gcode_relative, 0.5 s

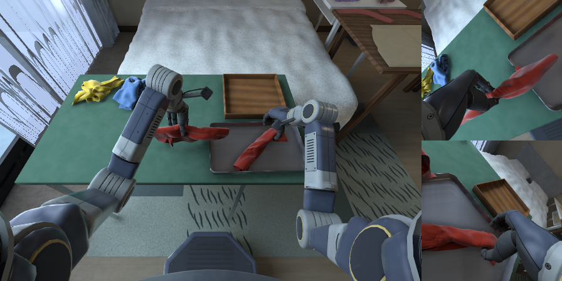R 520 -240 859, 0 0 -100, 93 36 0, 60, tips 15 9 124, 21 84 126, 4 84 125, -12 85 122, -28 87 109. L 472 95 918, -37 0 -93, -93 0 37, 0, tips 15 -35 126, 23 -51 126, 4 -50 125, -13 -48 122, -28 -49 109. Base. Head 0 57. Camera 72 -1 1452, 56 0 -83, 0 -100 0

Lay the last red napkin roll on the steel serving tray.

T1 G91 G1 X-24.4 Y31.1 Z16.4 A0.0 B-0.1 C-4.7 S59.6
